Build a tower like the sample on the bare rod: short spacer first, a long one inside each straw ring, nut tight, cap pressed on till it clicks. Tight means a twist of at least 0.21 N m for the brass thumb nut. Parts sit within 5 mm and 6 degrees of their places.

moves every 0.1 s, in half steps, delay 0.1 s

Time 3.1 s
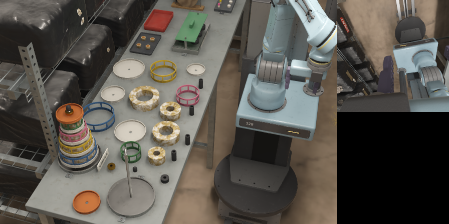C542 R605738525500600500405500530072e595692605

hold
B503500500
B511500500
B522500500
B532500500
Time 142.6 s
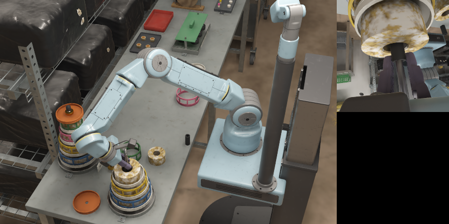C542 R459802508556582513478499598019e481730557

R500506500
hold
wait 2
R501500497498500501510
R500500496500500500507
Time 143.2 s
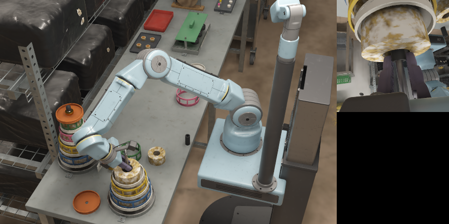C542 R459804508556582513478499598019e481731557

R501500497
hold
hold
hold
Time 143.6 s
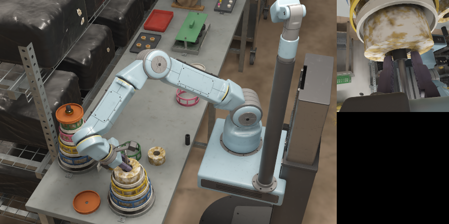C542 R459804508556582513478499598026e481731556

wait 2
R484482499
R470466500
R466466513499500503500
R470472534499498503488
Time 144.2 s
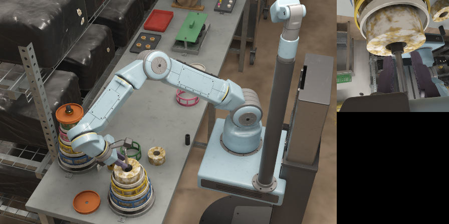C542 R455799508556582513478499598026e481731555

R479482563499496503500
R490494587498496505500
R503502603498496505500e523468569
R512508607498494505500e527470572
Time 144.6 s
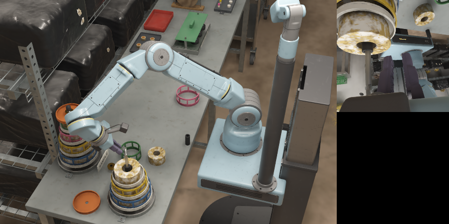C542 R451796524552584513476500597014e483727562

R518514606498494505500e531468567
R523516603498496505500e536468563
R527518601500496504500e537470557
R528520600500494504500e540474554
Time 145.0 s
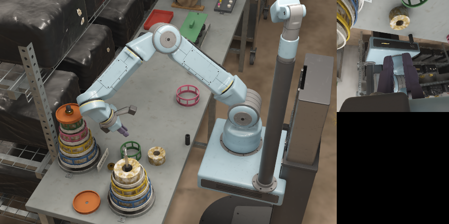C542 R455800547549586514472500596014e490720578

R530520599498494505500e542476553
R533520600498496505500e542476550
R535520599498496505500e543478547
R539522599498494505500e544480545
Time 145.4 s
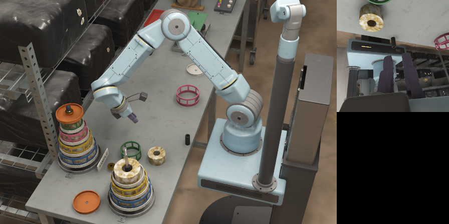C542 R462804569545588515468500595014e499715590

R541524598498494505500e545484542
R540522597498496505500e544486540
R542524596498496505500e543488538
R544524596498494505500e542488537
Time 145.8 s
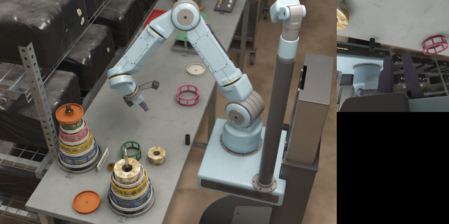C542 R471809591540590515465500594014e509711599

R545524594498494505500e540492537
R547524593498496505500e540494537
R550526594498496505500e539496536
R549526592498494505500e539500536
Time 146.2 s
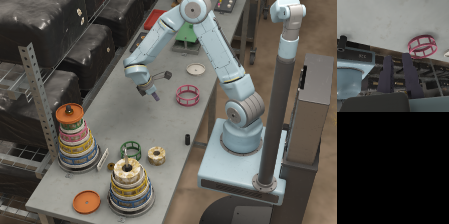C542 R482815612536592515461500592014e518709608

R550526589498494505500e539502538
R550526589498496505500e539504538
R551526588498496505500e537508539
R552528590498494505500e537510539
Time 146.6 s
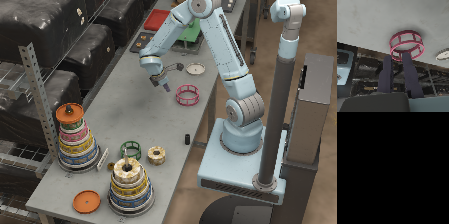C542 R493821632532594514458500591014e526710616

R551528588498494505500e535514540
R547530584498496505500e533518541
R536524567e526518536
R524518549501498502500
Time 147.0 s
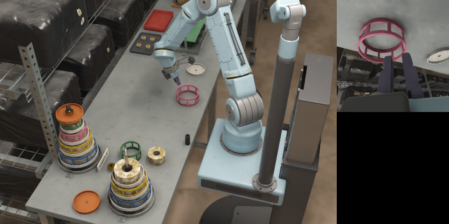C542 R504827651528595514455500589014e534713626

R511510526
hold
hold
hold
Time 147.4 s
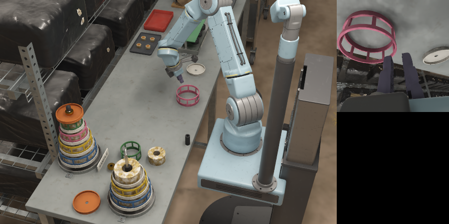C542 R506829655527595514454500589014e537715629

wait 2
R506514503
R511528508
R510532506
R505528504
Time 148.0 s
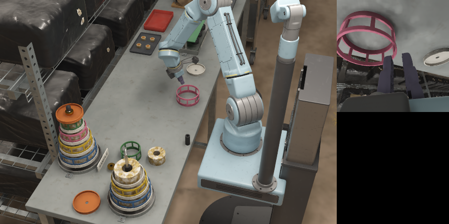C542 R507832656527595514454500589014e536717631

R502524504
R498518505
R499510503
hold
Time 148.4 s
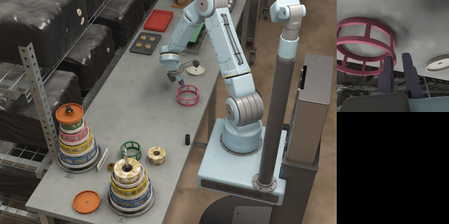C542 R508837657527595515454500589014e534720634

hold
hold
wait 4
R502500499500500500486
hold
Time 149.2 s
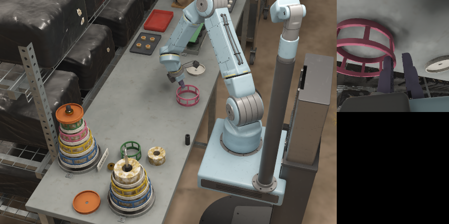C542 R508838657527595515454500589014e534721634

hold
hold
hold
hold
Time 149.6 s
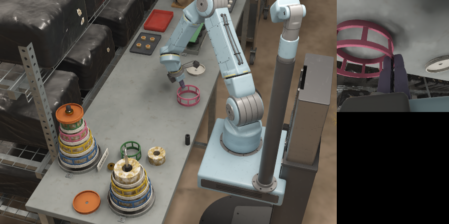C542 R508838657527595515454500589003e534720634

R498488496
R494466489
R488444473
R481432451
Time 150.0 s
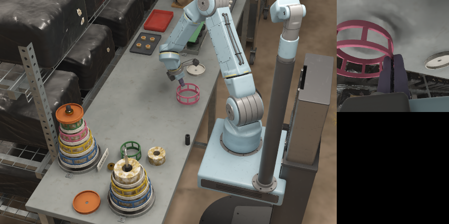C542 R507833655527595515454500589002e535718632

R474428434
R469430424
R467436420e506462443
R467438420
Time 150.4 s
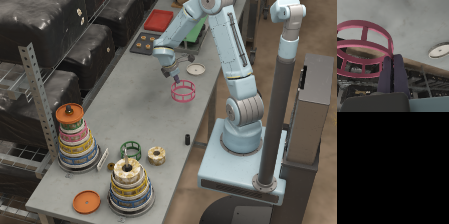C542 R500816638527595515454499589002e537706615

R467440420
R465442417
R464444415
R464444415
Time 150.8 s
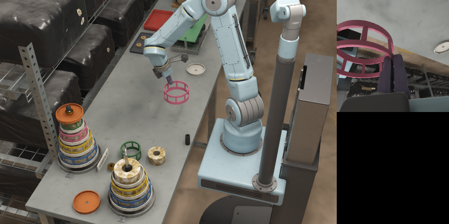C542 R493804622527595515454499589002e537700605

R464446415
R465448412
R465450412e498492467
R463452413
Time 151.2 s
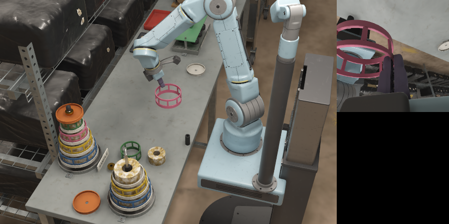C542 R486792603527595515454499589002e537696593

R462452411
R463454409
R464456411
R461460410
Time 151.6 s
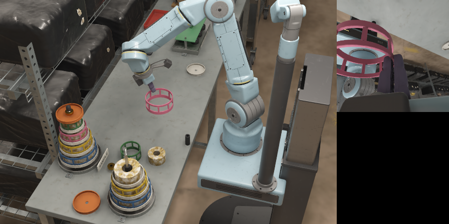C542 R477782583527595515454499589002e535695587

R461462410
R460462408
R461466405e449518493
R461470405
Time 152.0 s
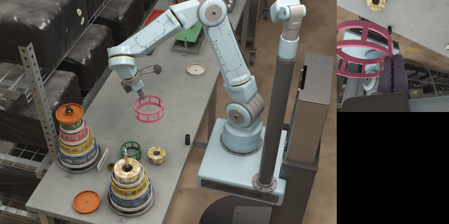C542 R469773562527595515454499589002e528697583

R461474405
R459478402
R459488402
R459498402
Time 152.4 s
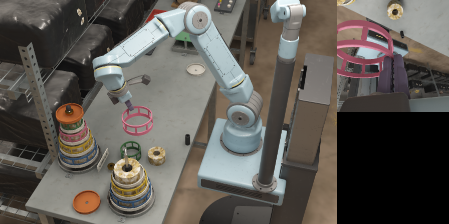C542 R460767541527595515454499589002e514702579

R464510411
R470528426e441540466
R478542450
R489552474
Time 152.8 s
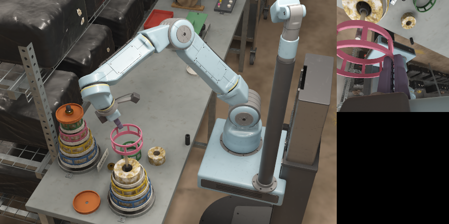C542 R453771523527595515454499589002e500711569

R495562491
R499576498
R500576500
R500560500
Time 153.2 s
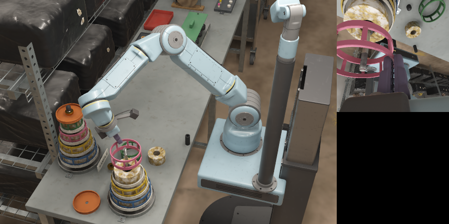C542 R451786521527595515454500589002e494716568

R500538500
R500518500
hold
hold
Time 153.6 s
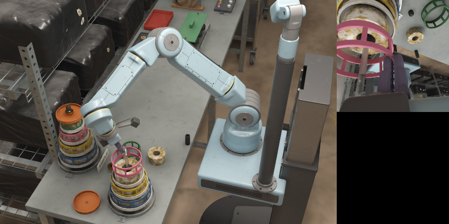C542 R451793521527595515454500589002e491719569

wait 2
R498504501503500501500
R497510499504498503500
R497520499504498503500e489510501
R500526500
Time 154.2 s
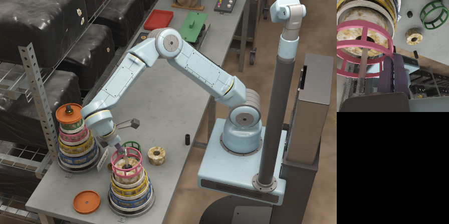C542 R451795521526595516453497588002e491719568

R501530502
R503530501
R500524500
R500518500
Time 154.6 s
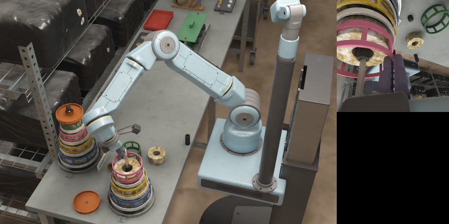C542 R451801521525595517453497588002e488722569

R500514500
R500514500
hold
R500502500
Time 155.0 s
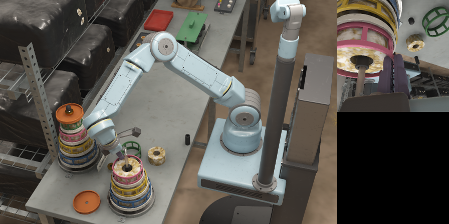C542 R451804521526595517453497588002e487723569

hold
hold
hold
R501500497500500500510
R503500496500500500507
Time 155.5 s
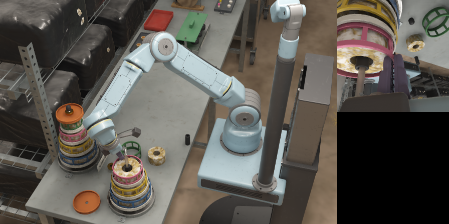C542 R451804521525595517453497588003e486723569

R503500496
hold
hold
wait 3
R500484500
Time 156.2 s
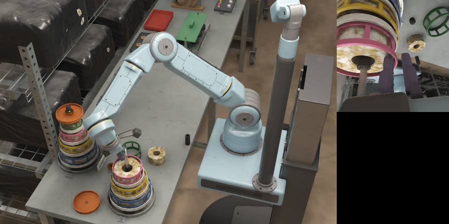C542 R451804520525595517453497588013e486723568

R502470504
R509474520
R514488543
R522498567
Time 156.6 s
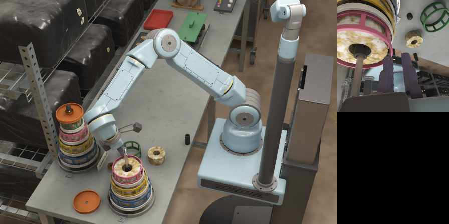C542 R453800523525595517453497588013e489721569

R532506585e536474560
R535510597
R536512601499500498500
R537512600
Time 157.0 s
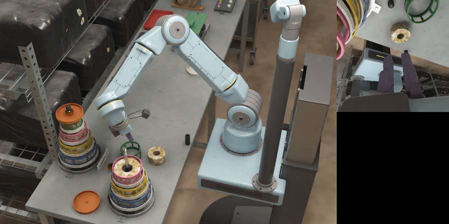C542 R459801543526595517453497588013e497715581

R536514601e546478553
R536514601e547482550
R535514599e549484544
R536516598e547486541
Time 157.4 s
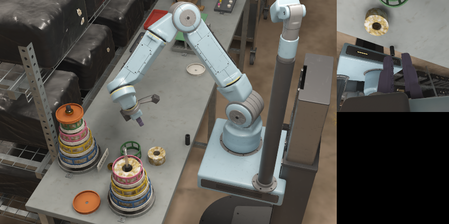C542 R467804565526595516453498588013e508710593

R536516601
R535516599
R536516598500500500500
R537516600
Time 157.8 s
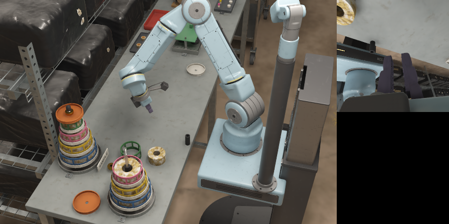C542 R475808587526595517453498588013e518707601

R536516601e537500539
R535516599500500500500
R535518599
R535518599
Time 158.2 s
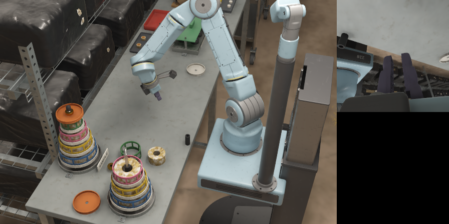C542 R484812609527595516453498588013e526706609

R536518601
R536516598500500500500e531512540
R536518598e530516543
R536518601e527518542
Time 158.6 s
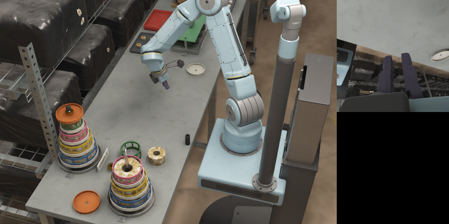C542 R491816631527595515453499588013e533708617

R535518599500500500500e526520541
R535518599e523522540
R536518601e524526541
R536518598e523528542
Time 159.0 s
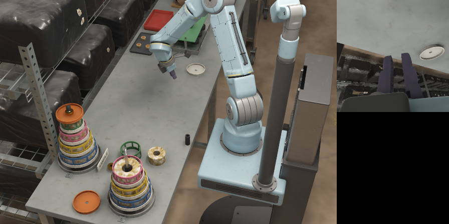C542 R499820654527595515453499589013e539713627

R535518597e522530541
R534520598500500500500e520534542
R535520599e520536542
R536520598e518538543
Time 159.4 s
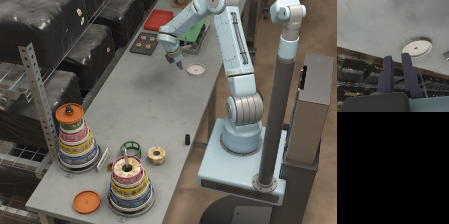C542 R507824675527595514454500589013e544719636

R535520597e518542543
R535520597e515546542
R533520591500500500500e513546538
R527518572e511540533
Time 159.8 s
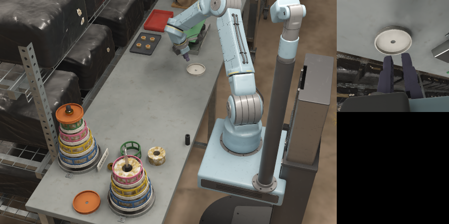C542 R515828697527595514454500589013e548729646

R518514551
R508508528
hold
hold
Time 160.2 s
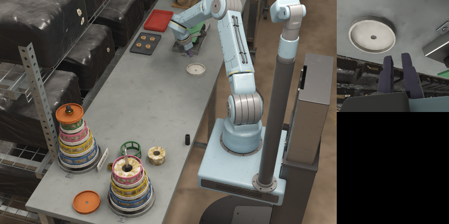C542 R518831707527595514454500589013e550735651

hold
R505524502
R512548505
R510556506
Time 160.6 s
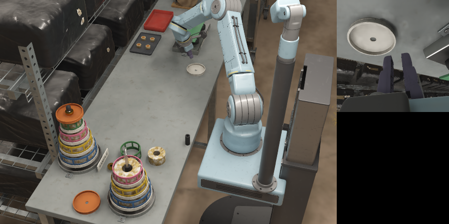C542 R519834707527595514454500589013e550736652

R504550503
R499540503
R500530504
R499514503
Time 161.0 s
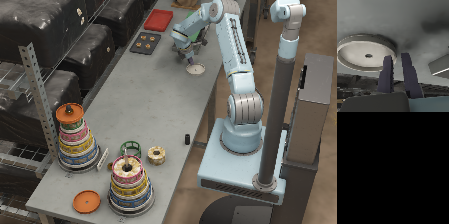C542 R520845708527595514454500589013e548744656

hold
hold
hold
R500500500499500498487
hold
